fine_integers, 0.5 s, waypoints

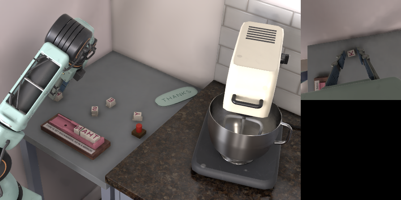R 548 202 890, 1 48 -88, 100 -1 0, 44. Base. Camera -486 -730 1903, 70 37 -61, 49 -87 3
54802,20193,88964,-19574,-19310,-5018,4380,0,0,0

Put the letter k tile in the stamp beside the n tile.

54804,20166,88986,-19578,-19311,-5020,1881,-4,-20,-5
